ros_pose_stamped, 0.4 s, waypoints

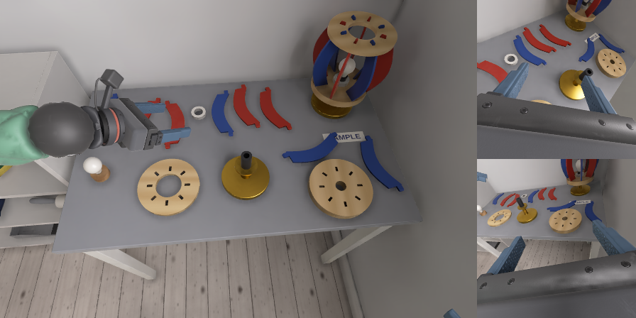R 642 -304 246, 56 76 -33, 81 -59 1, 110. L 653 317 237, 80 -24 -55, -25 -97 6, 86. Base. Camera 425 -6 697, 42 28 -86, 55 -84 0
right_pose: {position: {x: 0.6416, y: -0.3036, z: 0.2462}, orientation: {x: -0.725, y: -0.374, z: -0.517, w: 0.258}}
right_gripper: {position: 0.1100}
left_pose: {position: {x: 0.6527, y: 0.3165, z: 0.2370}, orientation: {x: 0.874, y: -0.096, z: 0.469, w: 0.087}}
left_gripper: {position: 0.0860}
base: {forward: 0.0000, left: 0.0000, turn_left: 0.000}

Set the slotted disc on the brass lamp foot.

right_pose: {position: {x: 0.6414, y: -0.3044, z: 0.2458}, orientation: {x: -0.726, y: -0.374, z: -0.517, w: 0.258}}
left_pose: {position: {x: 0.5854, y: 0.2064, z: 0.1630}, orientation: {x: 0.906, y: -0.071, z: 0.415, w: 0.047}}
base: {forward: -0.0002, left: 0.0000, turn_left: 0.000}
